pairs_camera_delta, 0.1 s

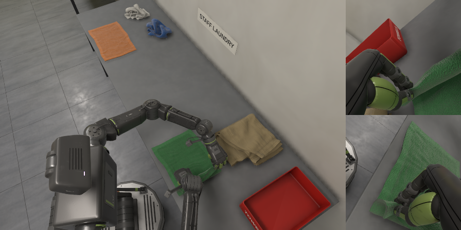R 44 341 1069, 13 67 73, -41 -64 66, 0, tips 14 36 125, 21 50 126, 5 50 125, -12 47 122, -27 49 109. L 217 260 1109, 16 68 71, -47 -58 67, 0, tips 16 -37 125, 22 -52 126, 8 -50 127, -13 -47 121, -28 -49 109. Base. Camera 1166, -4 -53 -85

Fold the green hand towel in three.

R: position x=-11 y=-16 z=+18 rotation rx=-2.7 ry=+1.4 rz=-0.8 thumb thumb_x=+5 thumb_y=+36 thumb_z=-17 index index_x=-2 index_y=-19 index_z=-9 middle middle_x=+0 middle_y=-7 middle_z=-4 ring ring_x=+0 ring_y=+0 ring_z=+0 little little_x=+0 little_y=+0 little_z=+0 | L: position x=-11 y=-16 z=+19 rotation rx=-3.0 ry=+1.0 rz=-0.4 thumb thumb_x=+3 thumb_y=-36 thumb_z=-18 index index_x=-4 index_y=+22 index_z=-10 middle middle_x=-4 middle_y=+12 middle_z=-7 ring ring_x=+0 ring_y=+0 ring_z=+0 little little_x=+0 little_y=+0 little_z=+0 | base forward=+0 left=+0 turn_left=+0.0
